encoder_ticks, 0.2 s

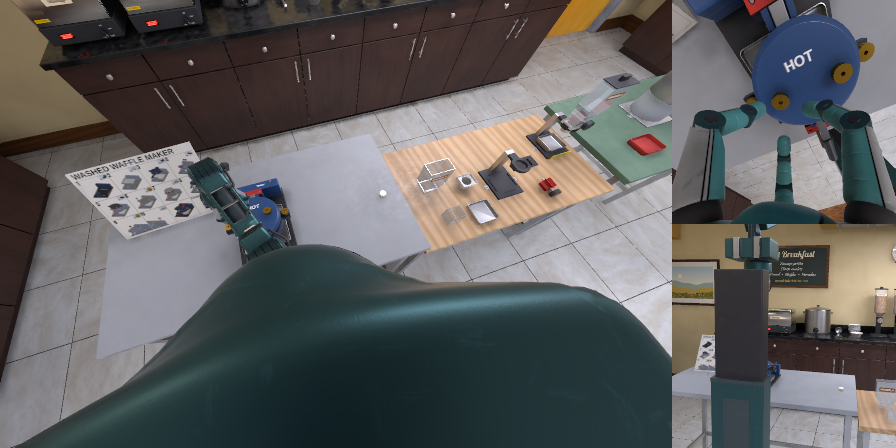R joints -23 32 81 7 -80 168, 547 206 221, -8 -6 -99, -81 -58 10, 50, tips 0 -33 153, 29 17 152, -29 17 153. Torso joints 824. Base. Camera 88 -18 897, 41 -13 -90, -30 -95 0
1790,2410,2975,2130,1141,3956,50,0,-33,153,29,17,152,-29,17,153,824,0,0,2048

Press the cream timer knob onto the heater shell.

1792,2414,2964,2133,1145,3953,50,0,-33,153,29,17,152,-29,17,153,824,5,0,2035
